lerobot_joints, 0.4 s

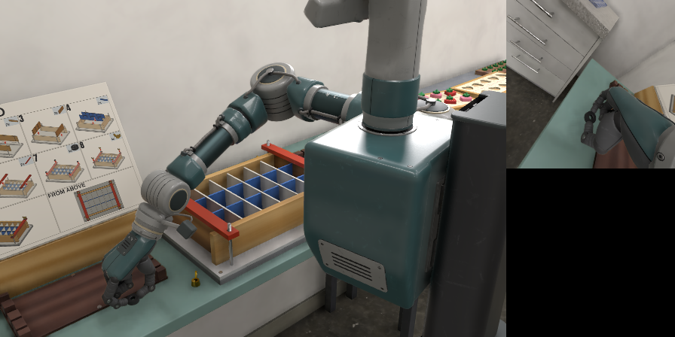R joints 93 8 -114 95 82 -30 13, 445 204 9, 0 0 -100, 18 98 0, 9, tips 18 30 106, 18 64 107, 6 45 65, -10 41 58, -22 41 52. Torso joints 648. Base. Camera -253 630 660, 60 -67 -43, -76 -65 -3
{"j1.pos": 92.8, "j2.pos": 7.6, "j3.pos": -114.1, "j4.pos": 94.8, "j5.pos": 82.3, "j6.pos": -29.7, "j7.pos": 12.7, "grip.pos": 9, "thumb_x.pos": 17.9, "thumb_y.pos": 30.1, "thumb_z.pos": 105.9, "index_x.pos": 17.7, "index_y.pos": 63.7, "index_z.pos": 107.4, "middle_x.pos": 6.2, "middle_y.pos": 44.6, "middle_z.pos": 64.6, "ring_x.pos": -10.3, "ring_y.pos": 41.2, "ring_z.pos": 57.6, "little_x.pos": -21.6, "little_y.pos": 41.2, "little_z.pos": 52.5, "t1.pos": 647.8, "forward.pos": 0.0, "left.pos": 0.0, "turn_left.pos": 0.0}

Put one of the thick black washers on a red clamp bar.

{"j1.pos": 100.4, "j2.pos": 21.7, "j3.pos": -114.7, "j4.pos": 110.9, "j5.pos": 83.7, "j6.pos": -31.0, "j7.pos": 12.6, "grip.pos": 6, "thumb_x.pos": 17.7, "thumb_y.pos": 32.0, "thumb_z.pos": 104.9, "index_x.pos": 17.9, "index_y.pos": 60.3, "index_z.pos": 106.1, "middle_x.pos": 6.2, "middle_y.pos": 44.6, "middle_z.pos": 64.6, "ring_x.pos": -10.6, "ring_y.pos": 41.5, "ring_z.pos": 57.3, "little_x.pos": -20.7, "little_y.pos": 40.3, "little_z.pos": 53.3, "t1.pos": 648.9, "forward.pos": 0.0, "left.pos": 0.1, "turn_left.pos": 0.0}
